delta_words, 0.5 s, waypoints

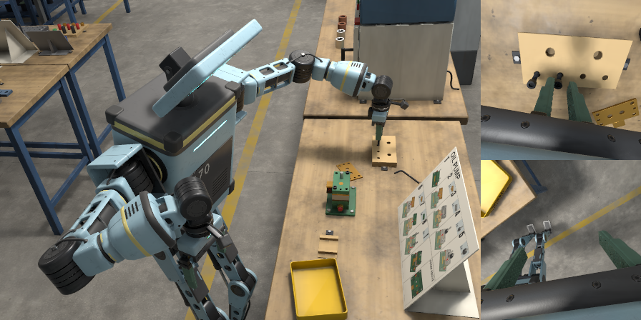R -179 876 795, -1 100 0, -53 0 -85, 110. L 414 1122 1617, -1 100 -1, -36 -1 -93, 21. Base. Camera 1196, -7 59 81, 99 11 0

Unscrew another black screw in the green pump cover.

R right 0 tipaway 0 L left 30 up 37 near 45 cw 32 open 1 B500500500
